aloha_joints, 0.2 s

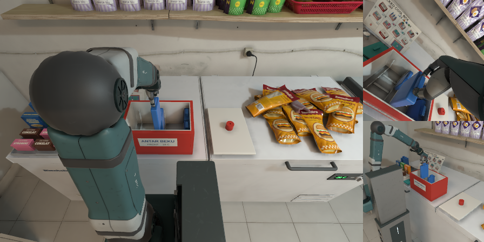R joints 91 5 120 18 0, 63 -494 350, 0 0 -100, -3 -100 0, 21, tips 16 20 124, 17 69 126, 7 45 63. Torso joints 755. Base. Head -90 48. Camera -60 94 865, 0 -67 -74, -100 0 0
[1.596, 0.093, 2.096, 0.306, 0.003, 0.22, 0.016, 0.020, 0.124, 0.017, 0.069, 0.126, 0.007, 0.045, 0.063, 0.755, 0.000, 0.000, 0.000, -1.570, 0.839]

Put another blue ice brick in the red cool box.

[1.597, 0.110, 2.110, 0.274, 0.002, 0.07, 0.019, 0.045, 0.118, 0.019, 0.045, 0.118, 0.007, 0.044, 0.063, 0.755, 0.000, 0.000, 0.000, -1.570, 0.839]
